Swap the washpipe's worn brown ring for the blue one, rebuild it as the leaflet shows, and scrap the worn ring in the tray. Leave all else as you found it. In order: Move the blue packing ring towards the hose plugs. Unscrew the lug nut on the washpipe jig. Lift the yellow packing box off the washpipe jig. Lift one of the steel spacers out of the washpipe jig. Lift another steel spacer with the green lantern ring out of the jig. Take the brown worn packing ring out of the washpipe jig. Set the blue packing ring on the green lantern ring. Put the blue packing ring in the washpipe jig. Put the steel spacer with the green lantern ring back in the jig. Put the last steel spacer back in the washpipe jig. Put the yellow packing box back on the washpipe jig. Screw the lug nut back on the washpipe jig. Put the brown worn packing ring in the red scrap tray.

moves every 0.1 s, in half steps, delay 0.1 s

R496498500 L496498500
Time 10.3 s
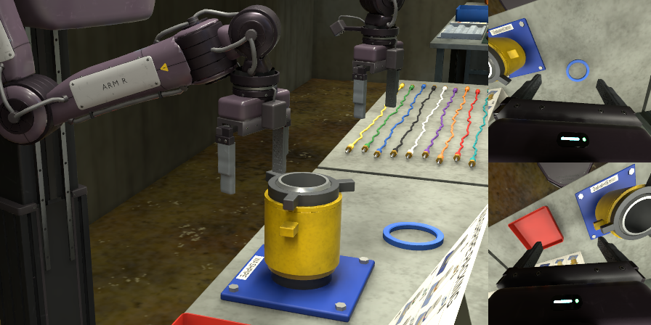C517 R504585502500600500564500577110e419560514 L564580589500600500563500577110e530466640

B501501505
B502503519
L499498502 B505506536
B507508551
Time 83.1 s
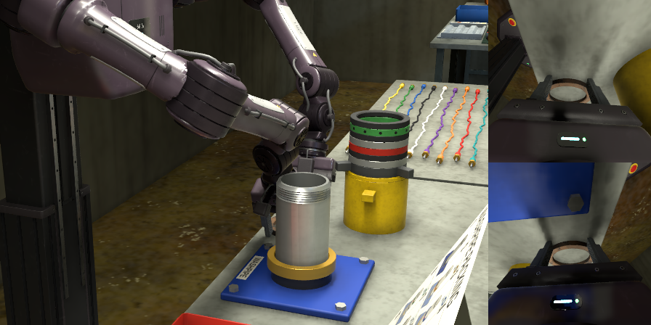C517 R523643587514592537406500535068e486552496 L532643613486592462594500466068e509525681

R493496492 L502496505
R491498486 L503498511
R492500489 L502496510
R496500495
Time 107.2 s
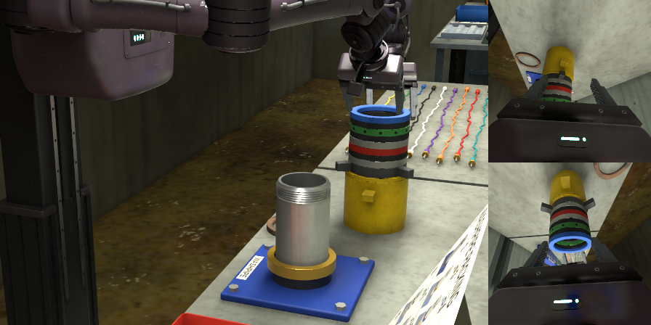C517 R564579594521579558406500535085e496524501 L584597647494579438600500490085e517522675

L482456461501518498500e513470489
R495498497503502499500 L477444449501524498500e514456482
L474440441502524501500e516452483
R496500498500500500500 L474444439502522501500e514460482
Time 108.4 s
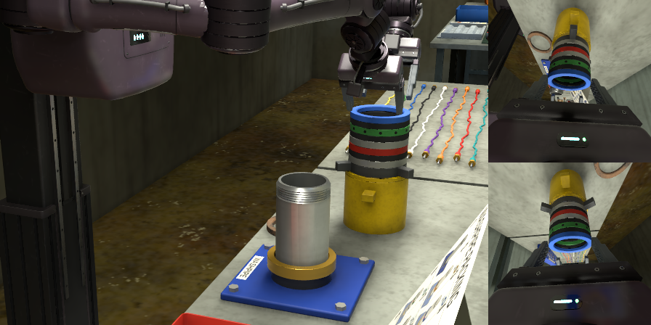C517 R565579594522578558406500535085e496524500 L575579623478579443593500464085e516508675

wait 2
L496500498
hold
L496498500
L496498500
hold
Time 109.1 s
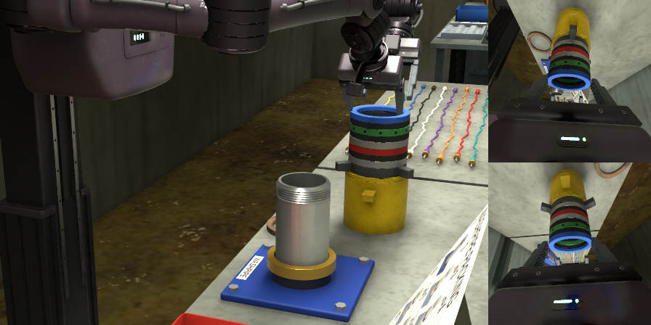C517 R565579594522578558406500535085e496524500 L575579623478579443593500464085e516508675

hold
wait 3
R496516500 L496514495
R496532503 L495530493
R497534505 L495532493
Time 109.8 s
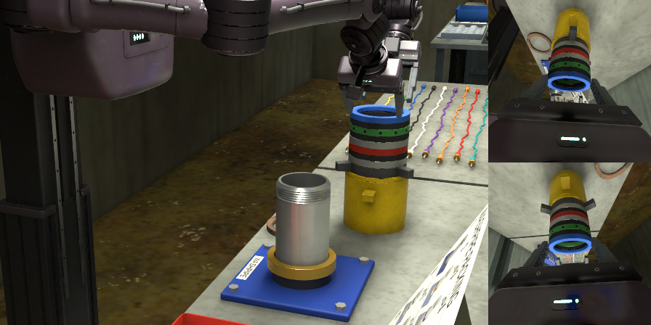C517 R564582594522578558406500535085e496525500 L575582622478579443593500464085e516508675

R501524507498500499500 L494524490
R501512512 L491512486501498498500
R501500514500500500500 L489502483
R501494516 L488496480
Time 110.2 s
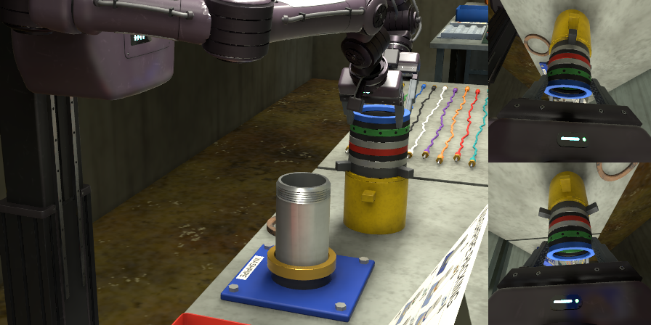C517 R565586596522579558406500535085e496527503 L574587620478579443594500465085e516511675

R501494516 L491494479
R501494519 L491494479
hold
hold
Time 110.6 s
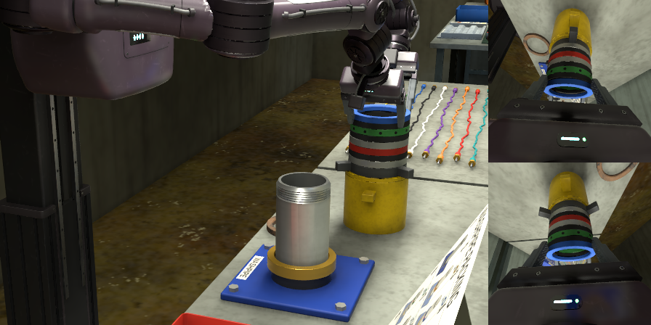C517 R566586597521580556406500535087e497526506 L574586619480580444594500466088e515511676

R500482518 L491486482
R498470517 L491472482
R496458516 L488462480
R492456511 L485460476
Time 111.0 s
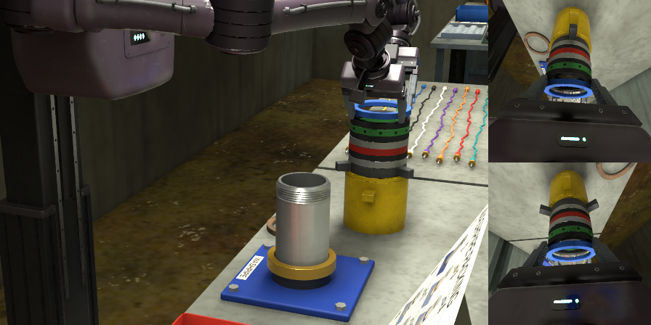C517 R566583597521580556407500536087e497525506 L574583619480580444594500466088e515510676

R485466499 L477470463
R474484482 L467488446
R461496459 L454500424
R450504440e474520421 L441508406
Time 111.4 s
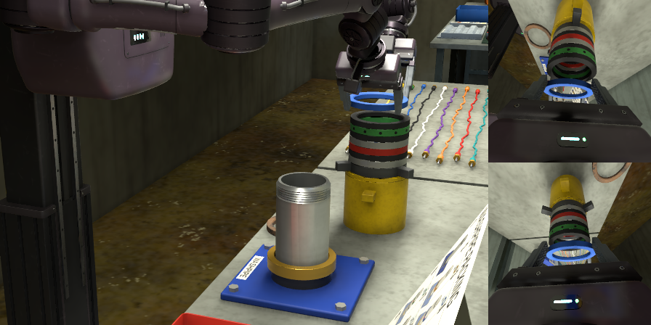C517 R562579591522580556407500536088e496524500 L570579613480580444594500466088e513510677

R442508431e464518413 L433510395
R439508427 L433508392
R439510427 L433510392e515500488
R439510427 L432512394e521496482
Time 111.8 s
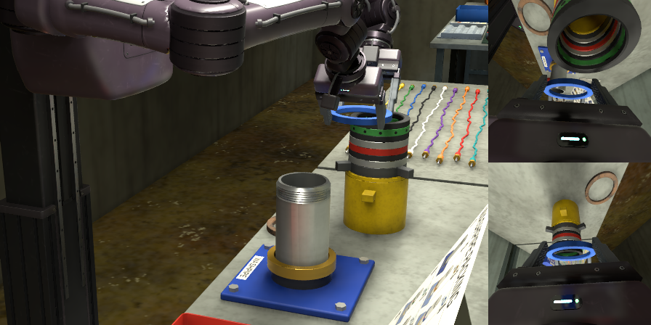C517 R550582571522580556407500536088e487527479 L558582594480580444594500466088e512512679

R439510427 L432510394
R439510427 L433510392
R439510427 L433510392
R439512427 L433510392
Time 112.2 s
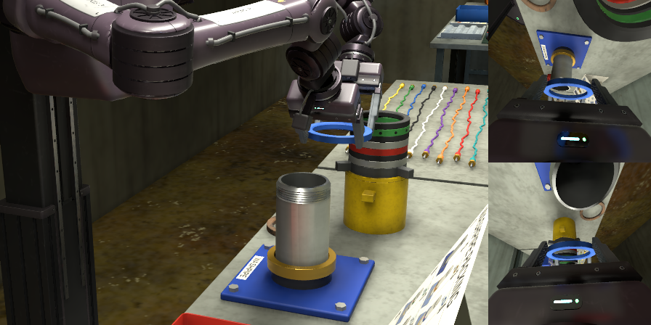C517 R537585552522580556407500536088e472531461 L545585574480580444594501466088e516512675

R441512428e419500448 L433508392
R443510432e421492456 L436508398
R453512448 L447510413
R466516466 L459514433
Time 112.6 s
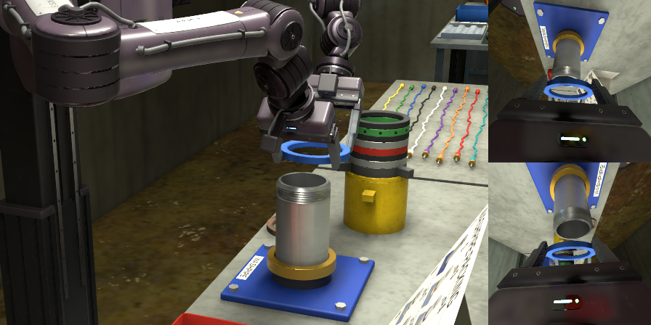C517 R525588533522580556407500536088e453530449 L533588555479581444594501466088e525513665

R479522489 L472518454
R490524506 L484520471
R496514516 L490512481e510506485
R499502520 Le507500488
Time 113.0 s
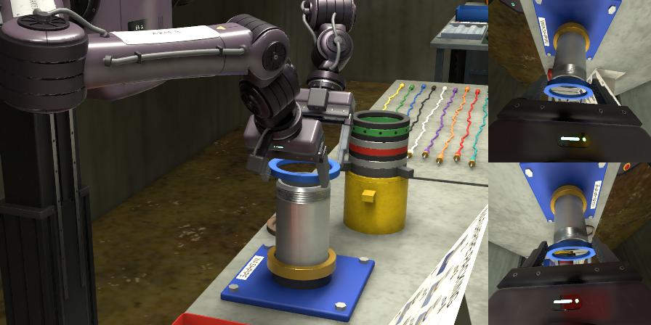C517 R521593527522580556407500537088e445531446 L529593549479581445594501466088e529515659

hold
hold
hold
hold
hold
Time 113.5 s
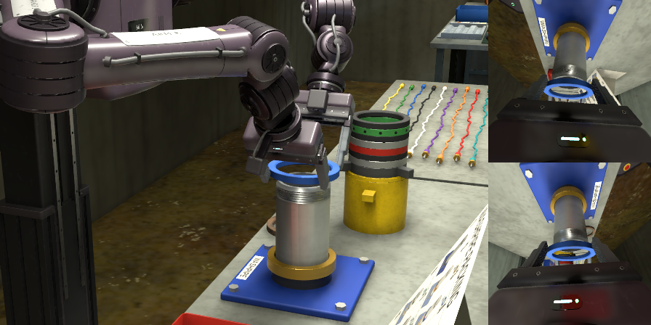C517 R521593527522580556407500537088e445531446 L529593549479580444594501466088e529514658

R500502521 L493502487
R501508523 L492506489
R501510523 L493508487
R500508521 L493508487
R500508521 L492508485
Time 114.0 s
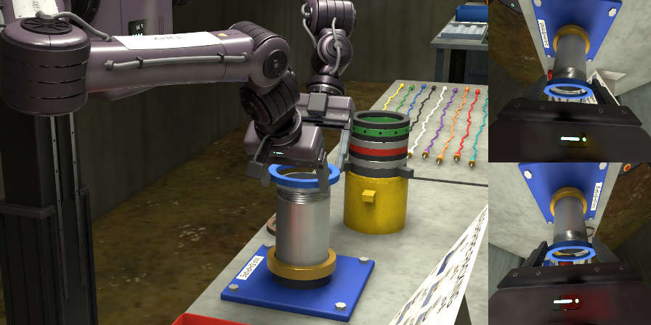C517 R521595527522580556407500537088e445532446 L529595549479580444594501466088e529515658

R501508519 L492508485
R501508519 L492508485
R499508520 L492508485
hold
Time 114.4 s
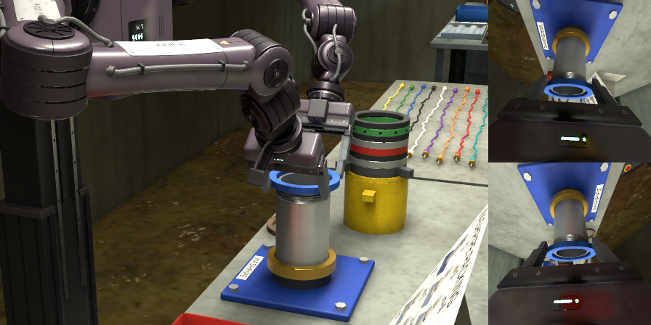C517 R522598527522580556407500536088e445533446 L529598549479580444594501466088e530516658

hold
hold
R499514520 L492512485
R499532520 L492530485
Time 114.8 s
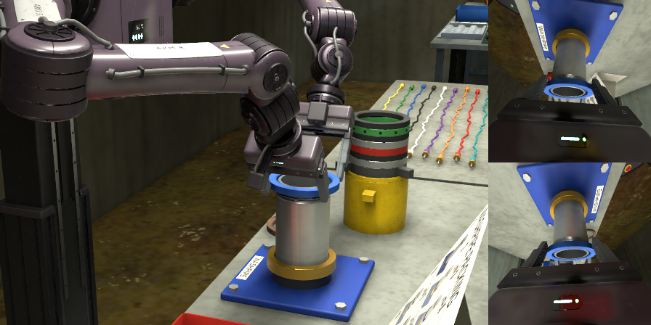C517 R521599527522580556407500537088e445534447 L529599549479580444594501466088e530517658

R500542518 L492542485
R501544519 L494544486
R499546520 L491546486e509520478
R499546520 L491546486e509522478
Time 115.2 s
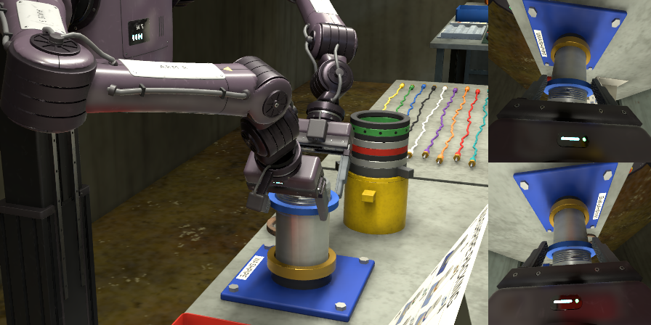C517 R521608527522580556407500536088e445537448 L529608549479580444594501466088e531521656

R500546518 L492546485e509522480
R500546518 L492546485
R501544519 L494544486
R499546520 L491544486
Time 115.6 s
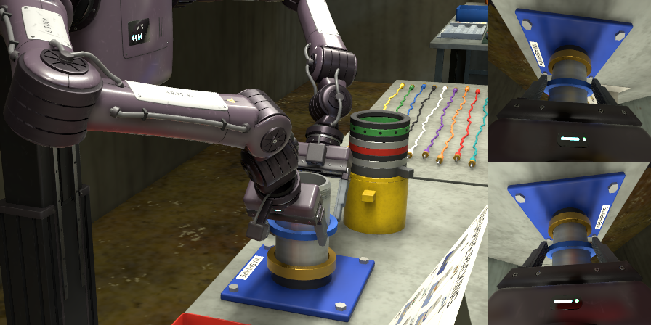C517 R521619527522580556407500536088e446542449 L529619549479580444594501466088e532525653

R500540518 L492538485
R500532518 L492532485
R500522521 L494524486
R500514521 L494516486
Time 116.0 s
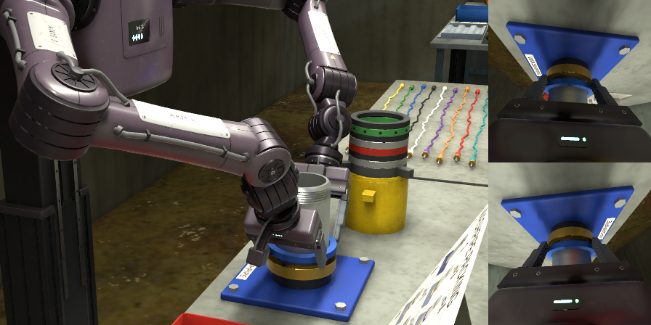C517 R521629527522580556407500536088e447546451 L529629549479580444594501466088e533530650

R501504519 L494506486
R500500518 L493498487
R495498509e506496501 L497498494
R492498498 L501498503
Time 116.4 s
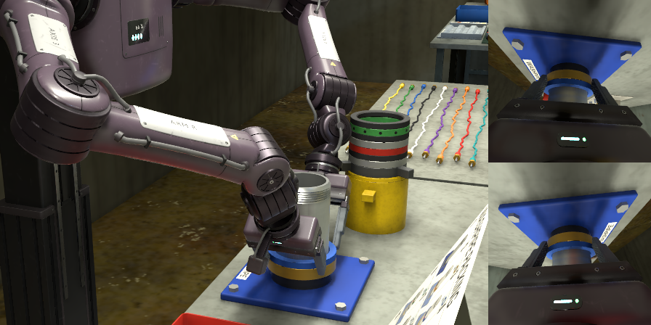C517 R521631527522580556407500536088e447547452 L529631549479580444594501465088e533531649

R491496491 L503496511
R490496485 L503498515
R493496487 L501498512
hold
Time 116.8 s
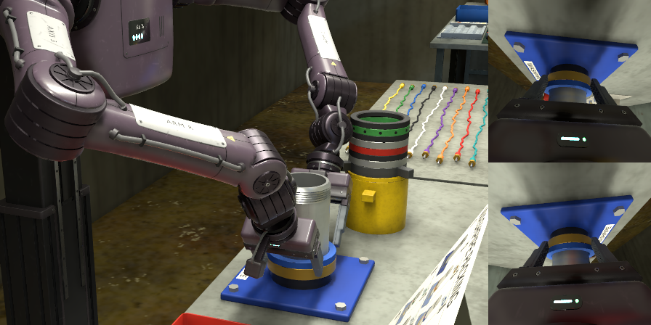C517 R520631525522579557406500535085e445545450 L530631551479579443594500465085e532531651

hold
hold
hold
hold
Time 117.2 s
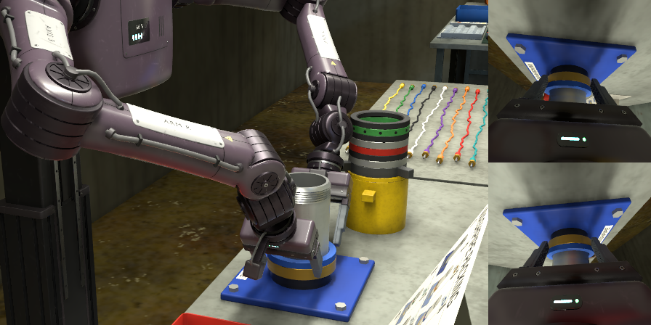C517 R520631525522579558406500535085e445545450 L530631552479579443594500465085e532531652

R499498502 L499500502
R501500503 L500500504
hold
L499498502
R497498501
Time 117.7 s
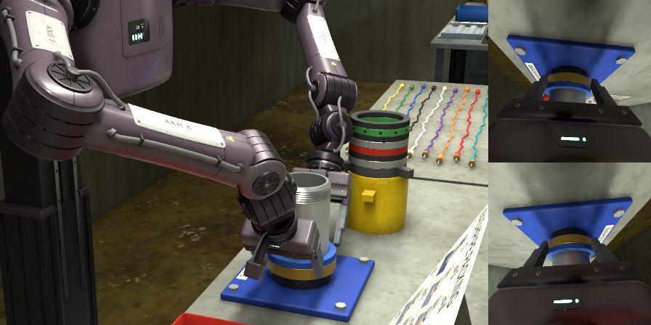C517 R520631525522579558406500535085e445545450 L530631552479579443594500465085e531531652

hold
R497488501 L497488501
R497470501 L497470501e502480505
R497446501 L500446500
R497424501 L499424502
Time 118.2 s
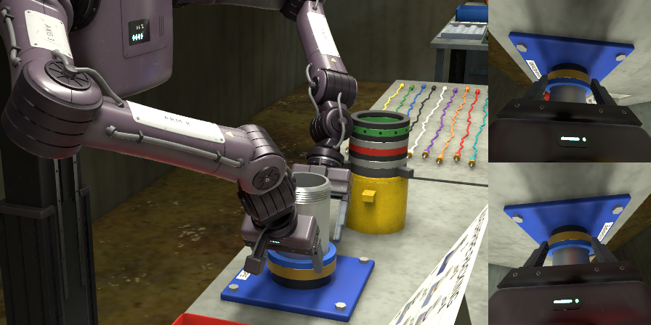C517 R520628525522579558406500535085e445544450 L530628552479579443594500465085e531529653

R499406502 L497408501
R497400501e498458487 L497400501
R497402501 L497402501
R500406504 L499406502e490458515
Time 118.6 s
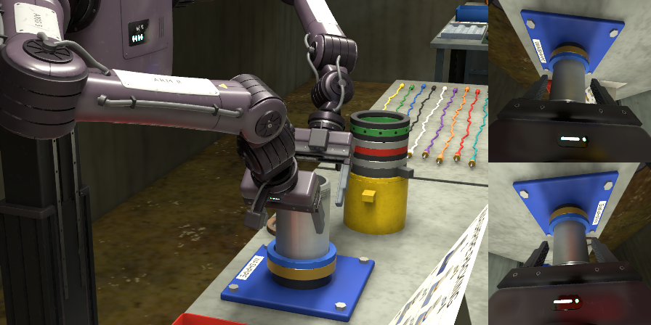C517 R520609525522579557407500535085e443537446 L530609552479579443594500465085e529521659

R505418512 L505418512
R513434523 L515432524
R523452542 L524452540
R534468559 L533470558
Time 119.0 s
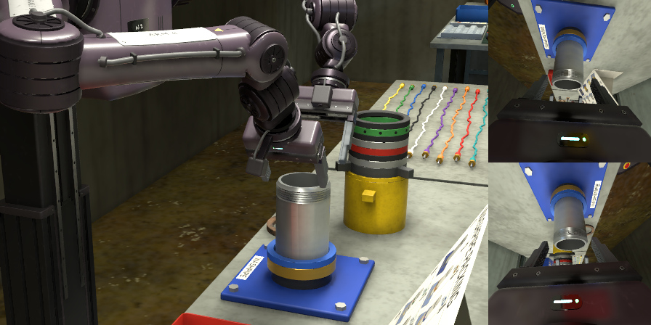C517 R522591527522579558406500535085e445531446 L532591555479579443594500465085e525513664

R543478573 L543480573
R548482580 L550482581
R551484583e583494548 L553484584
R549484583e583494557 L550486585
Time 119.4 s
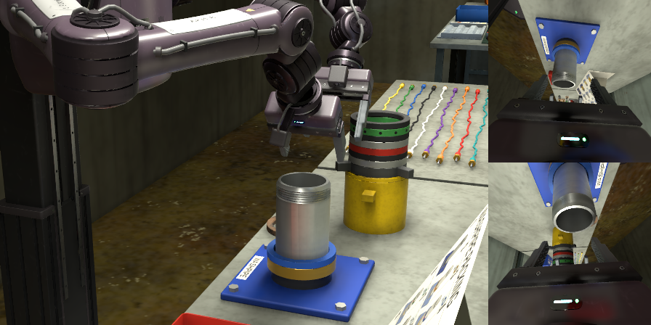C517 R531585542521579558406500535085e460531453 L542586570479579443594500465085e518513674

R550484581e577498563 L550486585
R550484581e571496567 L551484583
R550484581e568490572 L550484581500502500500
R548484580e564486577 L550486581
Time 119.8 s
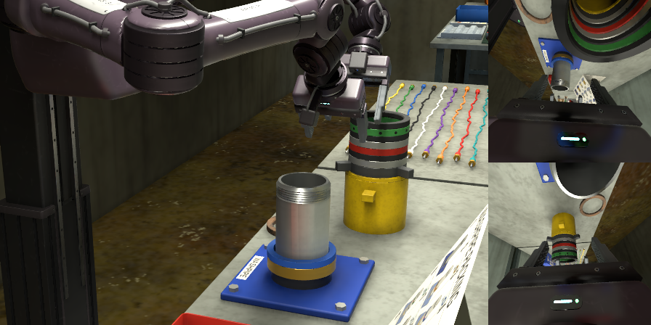C517 R543582561521579558406500535085e477530466 L554582589479579442594500465085e512513679

R548484580e555486579 L552484582
R548482580e549484583 L549484583
R547482577e545482587 L547484577
R542484570e538482586 L544486571
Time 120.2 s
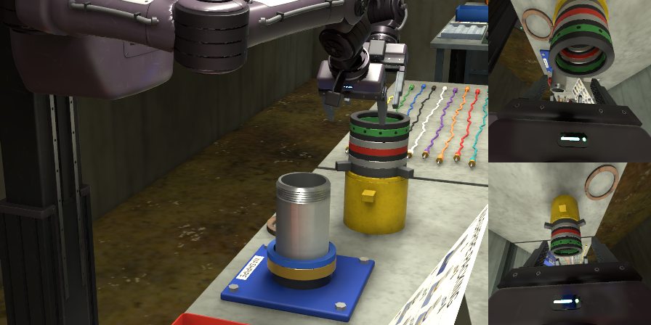C517 R555579579521579558406500535085e490527483 L566579608478578442593500465085e512511679

R534492559e526486575 L536494560
R526504541 L525506543
R515514524 L514514525
R503522511 L505522512
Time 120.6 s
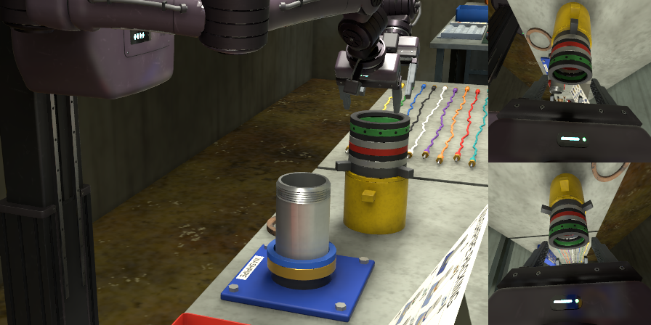C517 R563578592521579558406500535085e496524499 L574578621478578442593500464085e515509675

R498518504 L499518502
L496508498
R496500498 L496500500
hold
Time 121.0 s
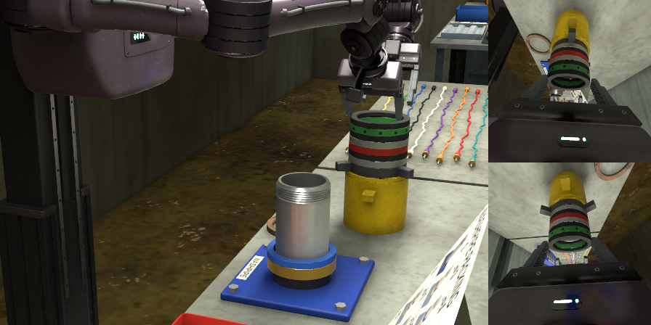C517 R564582594522579558406500535085e496525501 L576582623478579442593500464085e517509674

hold
hold
hold
R495498497 L496498495
hold
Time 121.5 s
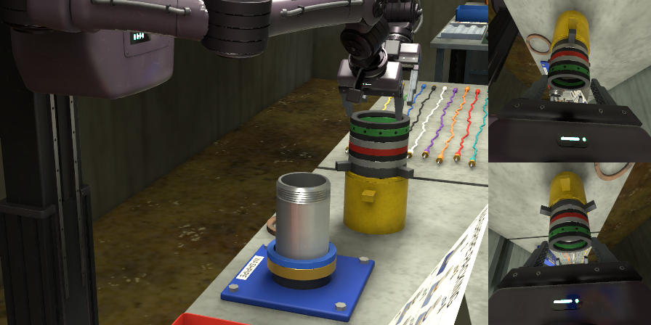C517 R564582594522579558406500535085e496525501 L576582623478579442593500464085e517509674

R495498497
hold
R496498498 L496498498
hold
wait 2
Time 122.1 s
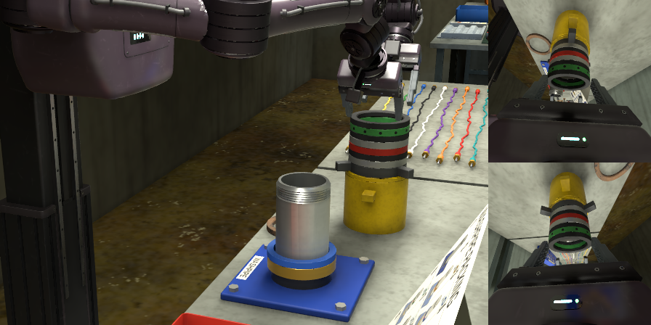C517 R564582594522579558406500535085e496526501 L576582623478579442593500464085e517509674

hold
R497514501 L494514494
R500534504 L493532492500498500500
R500554504 L494552494
R499562502 L495562497
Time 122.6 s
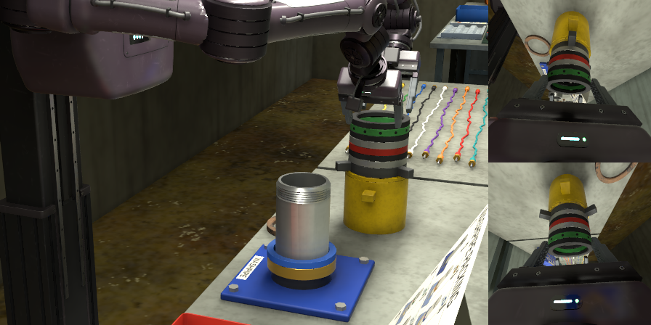C517 R565587595522579558406500535085e496527502 L575587622479579442594500465085e517511675

R496558498 L495556497
R498540499 L496540495
R500520504 L493520492
R499506511 L491506486
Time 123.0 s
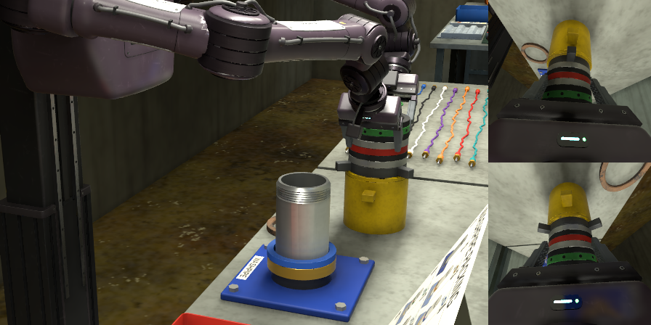C517 R565599595522579558406500535085e495533503 L575599621478579442594500465085e518515674

R501498516 L491500484
R503496515 L490496481e505494496
R503494520 L491496479
R505492525 L489494474
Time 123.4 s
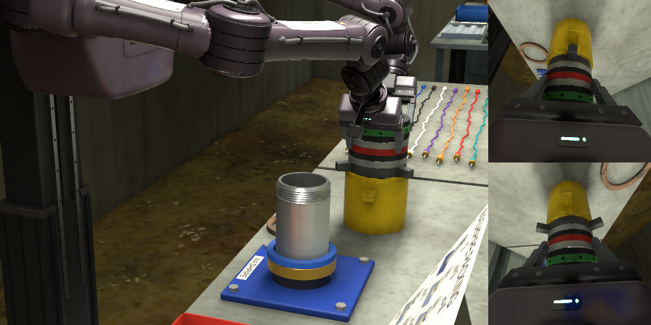C517 R566599597521580557406500535087e496533507 L574599619479579443594500466087e517515674

L489494474
L489494474
hold
hold
